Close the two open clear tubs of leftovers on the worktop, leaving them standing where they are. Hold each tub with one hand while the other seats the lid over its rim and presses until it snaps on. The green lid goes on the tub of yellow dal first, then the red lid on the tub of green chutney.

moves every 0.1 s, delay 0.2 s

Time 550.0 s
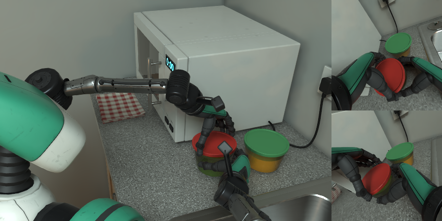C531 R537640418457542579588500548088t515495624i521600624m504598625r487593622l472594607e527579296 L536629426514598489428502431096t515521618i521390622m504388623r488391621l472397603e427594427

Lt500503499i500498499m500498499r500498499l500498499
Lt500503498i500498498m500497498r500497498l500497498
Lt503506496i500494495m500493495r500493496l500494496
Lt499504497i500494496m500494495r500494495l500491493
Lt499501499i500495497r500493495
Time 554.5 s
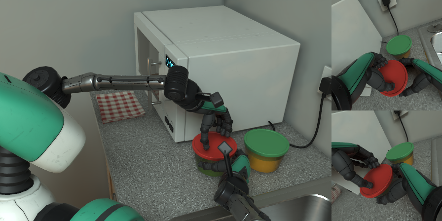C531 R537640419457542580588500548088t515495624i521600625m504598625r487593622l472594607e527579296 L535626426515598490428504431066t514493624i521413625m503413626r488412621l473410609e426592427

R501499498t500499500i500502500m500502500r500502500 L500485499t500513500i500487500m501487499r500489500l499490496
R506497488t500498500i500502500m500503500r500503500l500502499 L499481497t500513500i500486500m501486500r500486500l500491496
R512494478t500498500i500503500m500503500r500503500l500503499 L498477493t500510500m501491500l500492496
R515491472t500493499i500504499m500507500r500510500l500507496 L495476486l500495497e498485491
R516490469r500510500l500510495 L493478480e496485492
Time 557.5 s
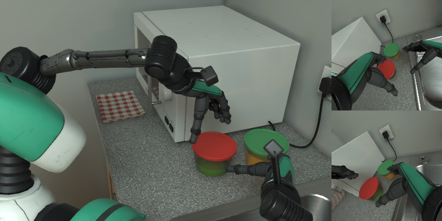C531 R551618392457542580588500548096t515488623i521606624m504606625r487607622l472605602e511609267 L527601402514598490428503431096t515511623i521396625m504396626r487395622l472397603e422575415

hold
hold
hold
hold
hold
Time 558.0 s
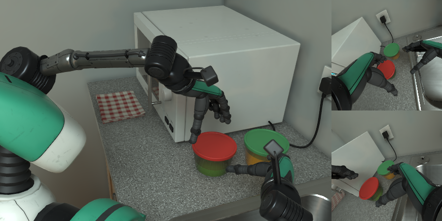C531 R551618392457542580588500548096t515488623i521606624m504606625r487607622l472605602e511609267 L527601402514598490428503431096t515511623i521396625m504396626r487395622l472397603e422575415

done
